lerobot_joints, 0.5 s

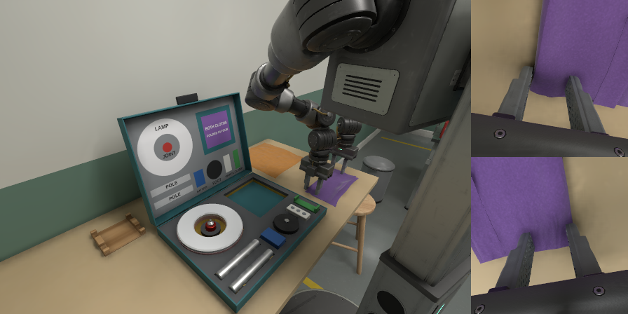R joints 63 37 -117 106 -52 -32 48, 349 -261 15, 0 0 -100, 96 27 0, 36. L joints 60 -12 -119 86 -67 -28 116, 289 -47 15, 0 0 -100, -96 -27 0, 37. Torso joints 899. Base. Camera -225 582 546, 77 -43 -47, -48 -88 2
{"right_j1.pos": 63.1, "right_j2.pos": 37.0, "right_j3.pos": -117.2, "right_j4.pos": 106.3, "right_j5.pos": -51.9, "right_j6.pos": -32.0, "right_j7.pos": 48.1, "right_grip.pos": 33, "left_j1.pos": 60.0, "left_j2.pos": -12.3, "left_j3.pos": -118.6, "left_j4.pos": 86.0, "left_j5.pos": -66.6, "left_j6.pos": -27.5, "left_j7.pos": 115.6, "left_grip.pos": 34, "t1.pos": 898.6, "forward.pos": 0.0, "left.pos": 0.0, "turn_left.pos": 0.0}

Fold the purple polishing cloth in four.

{"right_j1.pos": 62.8, "right_j2.pos": 37.0, "right_j3.pos": -117.2, "right_j4.pos": 105.8, "right_j5.pos": -51.4, "right_j6.pos": -31.9, "right_j7.pos": 47.5, "right_grip.pos": 33, "left_j1.pos": 59.7, "left_j2.pos": -12.4, "left_j3.pos": -118.7, "left_j4.pos": 85.4, "left_j5.pos": -66.3, "left_j6.pos": -27.5, "left_j7.pos": 115.0, "left_grip.pos": 30, "t1.pos": 898.0, "forward.pos": -0.1, "left.pos": 0.0, "turn_left.pos": 0.0}
